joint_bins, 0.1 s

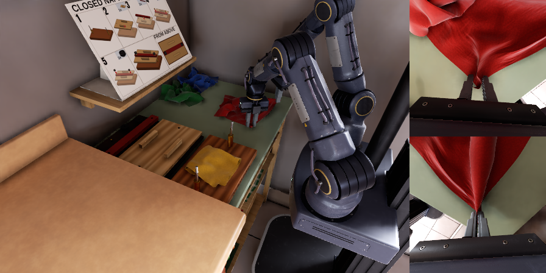R joints -36 33 -76 117 23 44 -89, 351 -360 42, 0 0 -100, 64 -77 0, 2. L joints -46 60 -1 81 -16 54 1, 407 -152 13, 0 0 -100, -82 -57 0, 18. Torso joints 438. Base. Camera 161 797 680, 35 -71 -61, -89 -45 1

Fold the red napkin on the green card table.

128 128 128 128 128 128 128 11 128 128 128 129 128 128 128 25 128 128 128 128
